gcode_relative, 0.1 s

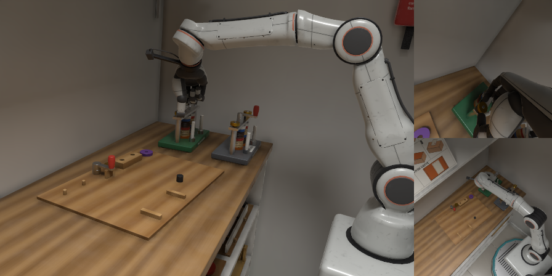R 713 -57 974, 0 -2 -100, 46 -89 2, 20, tips 22 38 154, 25 93 157, 9 64 90, -14 60 80, -31 59 73. Base. Camera 168 930 1276, 39 -87 -31, -90 -43 9

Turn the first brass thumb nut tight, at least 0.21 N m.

G91 G1 X0.0 Y0.0 Z0.0 A0.0 B0.0 C1.0 S19.1
M100 (index) -1.1 0.1 0.0
M100 (little) -0.1 -1.2 0.4
